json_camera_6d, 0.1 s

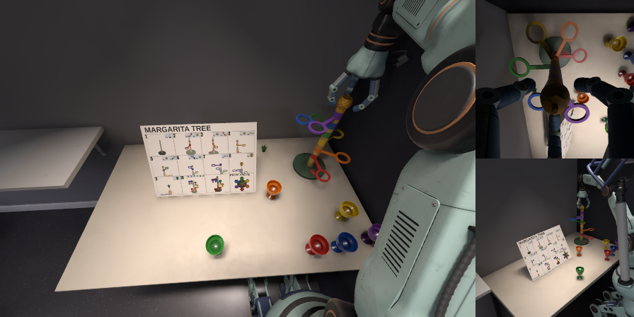R 342 -183 533, 0 62 79, -45 70 -55, 60, tips 0 -38 147, 33 19 147, -33 19 146. Base. Camera 666, 0 -62 -79
{"arm": {"position": [0.342, -0.183, 0.533], "rotation": [0.894, 0.351, -0.278, -0.448, 0.703, -0.553], "gripper": 0.060, "thumb": [0.000, -0.038, 0.147], "index": [0.033, 0.019, 0.147], "middle": [-0.033, 0.019, 0.146]}, "base": [0.000, 0.000, 0.000]}

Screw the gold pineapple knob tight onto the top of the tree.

{"arm": {"position": [0.342, -0.183, 0.533], "rotation": [0.893, 0.352, -0.278, -0.449, 0.702, -0.552], "gripper": 0.053, "thumb": [0.000, -0.033, 0.147], "index": [0.028, 0.016, 0.147], "middle": [-0.029, 0.017, 0.146]}, "base": [0.000, 0.000, 0.000]}
